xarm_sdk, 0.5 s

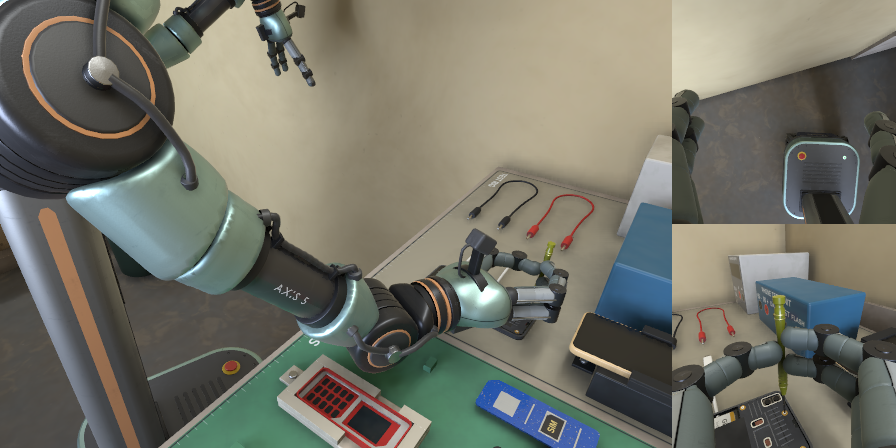R 370 -509 80, 99 -15 -2, -15 -99 2, 0, tips 0 -10 130, 12 6 131, -12 6 131. L 439 242 161, 37 0 -93, 0 -100 0, 126, tips 0 75 145, 12 -74 147, -12 -74 147. Base. Camera -73 -733 398, 47 72 -51, 84 -54 0
right.set_servo_cartesian([369.6, -509.4, 79.5, 137.2, -88.3, 34.2])
right.set_gripper_position(0)
right.move_thumb(0.0, -10.1, 130.3)
right.move_index(11.5, 6.2, 131.0)
right.move_middle(-11.5, 6.4, 131.2)
left.set_servo_cartesian([439.3, 242.0, 160.8, -179.8, -21.8, -0.1])
left.set_gripper_position(850)
left.move_thumb(0.0, 75.1, 145.4)
left.move_index(11.5, -74.1, 146.5)
left.move_middle(-11.5, -74.1, 146.5)
base.move(0.0, 0.0, 0.0)

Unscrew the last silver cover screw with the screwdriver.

right.set_servo_cartesian([370.6, -508.8, 80.2, 145.0, -88.4, 45.3])
right.move_thumb(0.0, 5.9, 122.3)
right.move_index(11.5, -11.8, 114.9)
right.move_middle(-11.5, -13.6, 112.1)
left.set_servo_cartesian([439.7, 241.4, 160.7, -179.8, -21.8, -0.1])
